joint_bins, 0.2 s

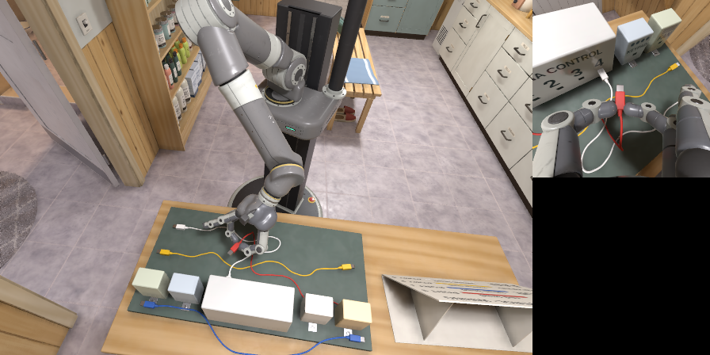R joints 16 48 49 130 86 -70 57, 565 127 122, 57 -22 -79, -21 -97 12, 9, tips 0 -19 158, 30 105 172, 0 14 159, -30 100 175. Torso joints 843. Base. Camera 850 355 886, -56 -28 -78, -49 87 4

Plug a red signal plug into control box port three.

138 139 128 133 84 143 104 0 128 128 128 128 128 128 128 128 128 128 128 128 129 128 128 128
